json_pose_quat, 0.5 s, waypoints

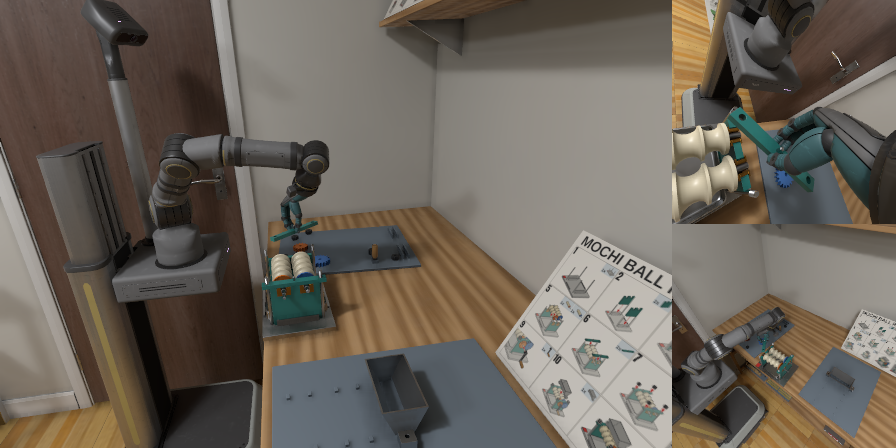R 406 -146 1004, 5 -8 -100, -59 80 -9, 13, tips 14 27 104, 21 52 106, 6 52 105. Base. Camera 405 -1125 1391, 11 92 -37, 99 -13 -5
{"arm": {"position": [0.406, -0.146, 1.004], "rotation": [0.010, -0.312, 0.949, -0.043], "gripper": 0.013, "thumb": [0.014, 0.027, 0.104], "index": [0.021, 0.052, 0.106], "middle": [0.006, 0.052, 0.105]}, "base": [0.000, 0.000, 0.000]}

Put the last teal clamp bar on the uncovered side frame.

{"arm": {"position": [0.386, -0.170, 0.985], "rotation": [0.003, -0.052, 0.999, -0.007], "gripper": 0.001, "thumb": [0.017, 0.046, 0.097], "index": [0.018, 0.040, 0.102], "middle": [0.005, 0.044, 0.101]}}
